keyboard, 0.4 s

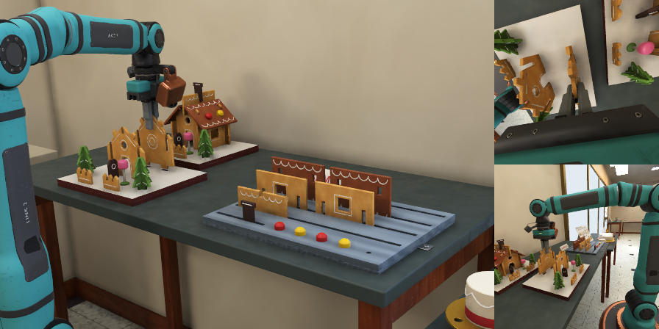R -267 340 1666, 0 100 1, 64 0 77, 7. Camera 474, -1 27 96, 100 4 0

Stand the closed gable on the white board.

> d1 f4
